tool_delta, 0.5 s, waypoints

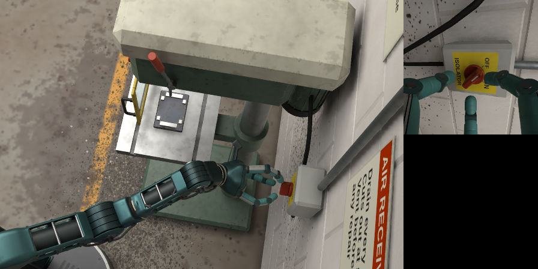R 235 1497 387, 96 25 -15, 12 -81 -57, 43, tips 0 -34 153, 27 15 152, -20 12 151. Camera 2753, 3 94 34, 100 -3 0

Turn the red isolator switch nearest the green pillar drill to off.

R490487438500500500517t500495500i507504501m488507501
